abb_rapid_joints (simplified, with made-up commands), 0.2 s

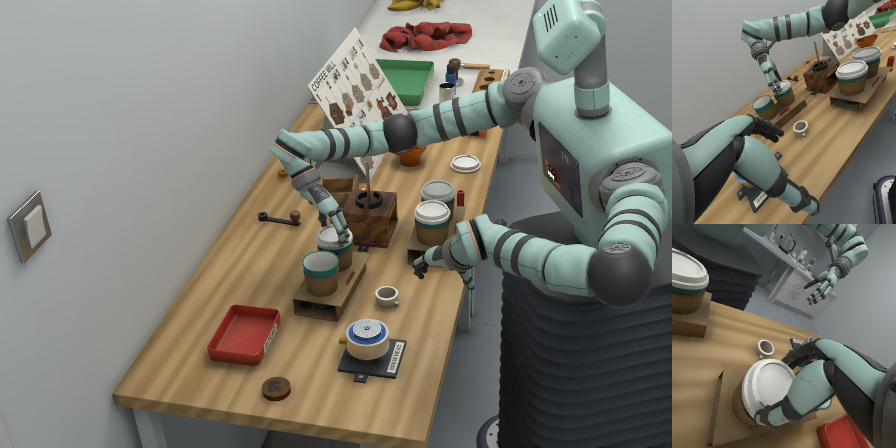R joints 69 36 -31 61 142 -132 -25, 548 -164 127, -12 -4 -99, -34 94 0, 69, tips 13 0 104, 18 79 105, 3 83 105. L joints 87 82 -82 133 101 -40 42, 386 116 161, -24 -24 -94, -71 71 0, 81, tips 12 11 103, 18 -89 104, 3 -90 105. Torso joints 218. Base. Camera 826 1443 1182, -15 -83 -54, -97 21 -6
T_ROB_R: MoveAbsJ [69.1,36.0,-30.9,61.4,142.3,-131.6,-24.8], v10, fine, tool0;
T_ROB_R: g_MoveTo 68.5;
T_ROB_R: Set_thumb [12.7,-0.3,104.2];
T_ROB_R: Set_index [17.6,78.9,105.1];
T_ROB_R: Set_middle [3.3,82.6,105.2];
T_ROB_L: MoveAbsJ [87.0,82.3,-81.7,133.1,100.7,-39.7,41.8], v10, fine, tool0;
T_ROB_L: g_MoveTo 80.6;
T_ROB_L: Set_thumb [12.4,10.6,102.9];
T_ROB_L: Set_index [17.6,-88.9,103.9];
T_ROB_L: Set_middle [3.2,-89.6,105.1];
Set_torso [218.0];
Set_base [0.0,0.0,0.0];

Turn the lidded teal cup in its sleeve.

T_ROB_R: g_MoveTo 64.9;
T_ROB_R: Set_thumb [12.7,0.4,104.2];
T_ROB_R: Set_index [17.6,78.5,105.1];
T_ROB_R: Set_middle [3.3,77.7,105.2];
T_ROB_L: Set_thumb [12.5,11.0,102.9];
T_ROB_L: Set_index [17.3,-89.7,103.9];
T_ROB_L: Set_middle [3.3,-90.3,105.0];
